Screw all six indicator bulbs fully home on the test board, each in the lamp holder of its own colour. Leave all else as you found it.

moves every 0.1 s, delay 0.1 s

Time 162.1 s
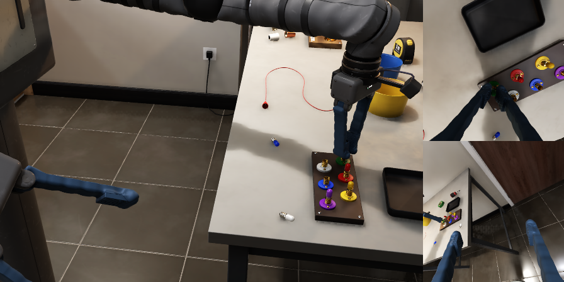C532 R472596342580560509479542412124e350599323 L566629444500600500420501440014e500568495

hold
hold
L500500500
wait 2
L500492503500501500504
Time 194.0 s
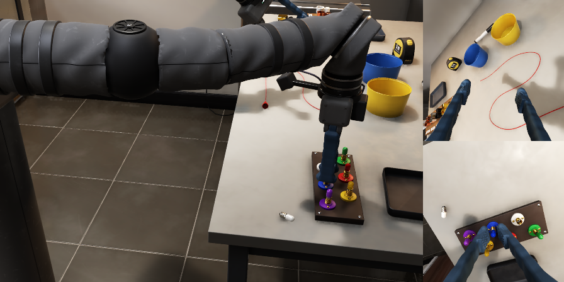C532 R553628425501600501516499599016e473562396 L558605534574567509447565446090e458567593

R500500500499431499500
R500500500499431499500
R500500500498432499500e500501500
R500500500498432500500e500500502
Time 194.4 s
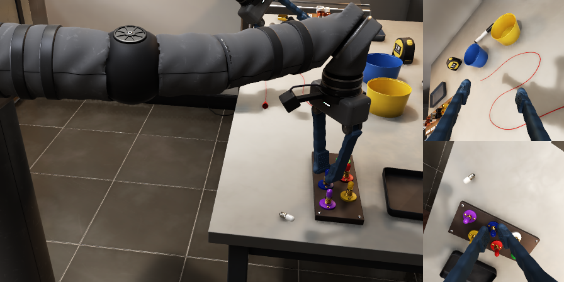C532 R553628425502600501437501578016e473563396 L558605534574567509447565446090e458567593

R500500500498432500500e500500503
R500500500499431500500e500502501
R500500500499431500500
R500500500499431500500
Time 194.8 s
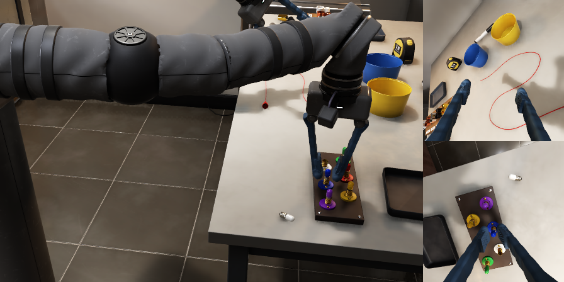C532 R553628425502600500401501517016e473563396 L558605534574567509447565446090e458567593

R500500501499431499500
R500500500499431499500
R501500500499431499500
R501500500498432500500
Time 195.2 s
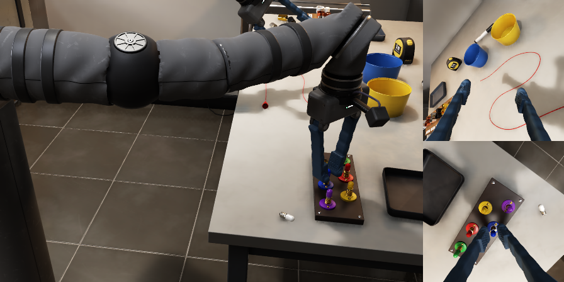C532 R553628425502600501422502438016e473565396 L558605534574567509447565446090e458567593

R500501500499432500500e500499503
R500500500499432500500
R500500499499431499500
R500500500499435499500
